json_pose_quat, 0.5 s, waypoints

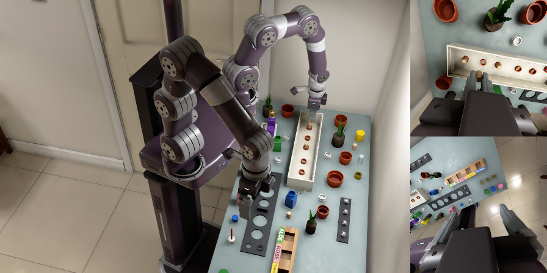R 328 -250 1229, 0 0 -100, 0 -100 0, 94. L 258 468 932, 0 1 -100, 26 -97 -1, 15. Base. Camera 622 -917 2210, -39 59 -71, 86 51 -5
{"right": {"position": [0.328, -0.250, 1.229], "rotation": [0.000, 1.000, 0.000, -0.001], "gripper": 0.094}, "left": {"position": [0.258, 0.468, 0.932], "rotation": [0.007, -0.992, -0.129, -0.003], "gripper": 0.015}, "base": [0.000, 0.000, 0.000]}

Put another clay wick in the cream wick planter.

{"right": {"position": [0.329, -0.250, 1.229]}, "left": {"position": [0.258, 0.452, 0.851], "rotation": [0.003, -0.992, -0.128, -0.003], "gripper": 0.012}}
